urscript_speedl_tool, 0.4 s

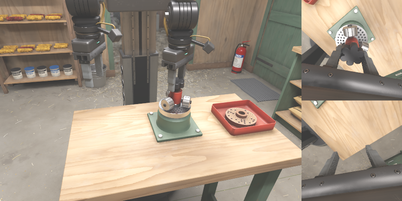R -164 260 555, 0 100 0, -17 0 -99, 68. L 85 297 589, 0 100 0, -59 0 -80, 47. Base. Camera 462, 1 52 85, 100 -1 0

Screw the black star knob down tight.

speedl(in_tool([0.000, 0.000, 0.000, 0.00, 0.00, 0.00]), a=5) # right
rq_move(98) # right
speedl(in_tool([0.000, 0.002, 0.000, 0.00, 0.00, 0.28]), a=5) # left
rq_move(168) # left
set_base([0.000, 0.000, 0.000])
